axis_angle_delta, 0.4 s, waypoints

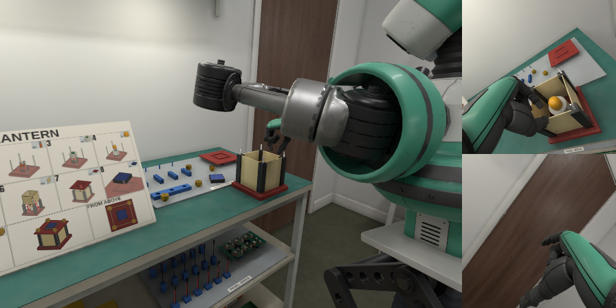R 567 -381 331, 64 -1 -77, 77 0 64, 72, tips 15 -12 123, 15 105 123, 6 44 74, -10 40 66, -22 39 60. L 465 102 170, 16 5 -99, -87 -46 -17, 6, tips 15 -32 125, 15 -62 125, 7 -44 74, -10 -40 66, -21 -39 59. Base. Camera -250 591 416, 87 -39 -30, -40 -91 4

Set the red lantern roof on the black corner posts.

right position: 0.0 0.0 0.0; gripper: 7.2; thumb: 0.0 0.0 0.0; index: -0.1 0.0 0.0; middle: 0.0 0.0 0.0; little: 0.0 0.0 0.0
left position: 0.0 0.0 0.0; gripper: 0.6; thumb: 0.0 0.0 0.0; index: 0.0 0.0 -0.1; middle: 0.0 0.0 0.0; ring: 0.0 0.0 0.0; little: 0.0 0.0 0.0
base: 1.0 -0.4 1.0
